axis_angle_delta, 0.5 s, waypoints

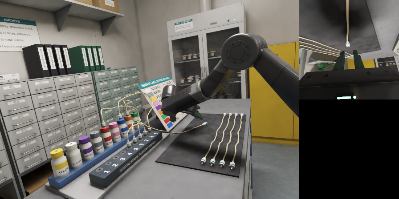R 607 -351 64, -33 -67 -67, 89 -45 0, 23. Base. Camera 331 519 356, 53 -82 -19, -85 -52 -13

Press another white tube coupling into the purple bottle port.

position: -1.6 -2.4 -3.6; rotation: 0.03 0.03 -1.00 1.8
base: 0.0 0.0 0.0
